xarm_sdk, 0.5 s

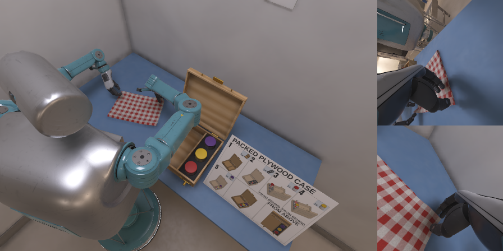R 597 -71 36, -10 -8 -99, 99 10 -10, 27, tips 15 26 125, 21 68 125, 4 68 125. L 571 192 36, 30 -31 -90, 87 47 13, 26, tips 16 -26 124, 21 -67 125, 4 -67 125. Base. Camera -95 -396 922, 53 11 -84, 28 -96 6
right.set_servo_cartesian([596.6, -70.7, 36.2, -174.0, 3.9, 96.1])
right.set_gripper_position(236)
right.move_thumb(15.1, 26.0, 124.7)
right.move_index(21.0, 67.7, 125.2)
right.move_middle(4.0, 67.7, 125.0)
left.set_servo_cartesian([571.5, 191.9, 36.1, 171.9, 24.5, 115.1])
left.set_gripper_position(231)
left.move_thumb(15.6, -26.2, 124.3)
left.move_index(21.0, -67.2, 125.2)
left.move_middle(3.8, -67.4, 125.2)
base.move(0.0, 0.0, 0.0)

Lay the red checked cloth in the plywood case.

right.set_servo_cartesian([588.6, -59.4, 87.3, -175.0, 3.7, 105.0])
right.set_gripper_position(237)
right.move_thumb(15.0, 26.1, 124.7)
right.move_index(20.8, 68.0, 125.3)
right.move_middle(4.2, 68.1, 125.1)
left.set_servo_cartesian([550.3, 177.3, 87.9, 174.7, 22.7, 123.0])
left.set_gripper_position(233)
left.move_thumb(15.3, -25.8, 124.3)
left.move_index(21.0, -67.1, 125.2)
left.move_middle(3.9, -67.9, 125.1)
base.move(-0.1, -0.1, 0.0)
